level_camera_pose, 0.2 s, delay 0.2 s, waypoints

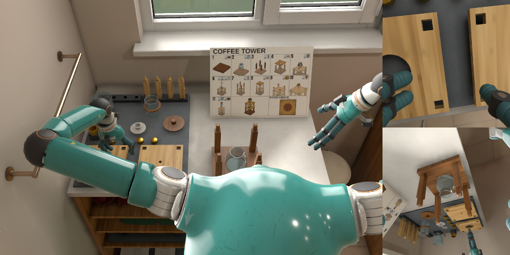R 354 838 764, -51 84 19, -35 0 -94, 126, tips 0 -75 146, 12 74 147, -12 74 147. L -299 1059 865, 10 99 6, 98 -8 -19, 71, tips 0 45 146, 12 -44 146, -12 -43 146. Base. Camera 1971, -3 74 68, 100 4 0
R589709441449584519465500406126t500500500i500500500m500500500 L425765466510599506598492481071t500500500i500500500m500500500 B500500500

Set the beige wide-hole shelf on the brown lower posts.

R588709441449584520465501406126 L420767468502600502600499496072t500501500i500499500
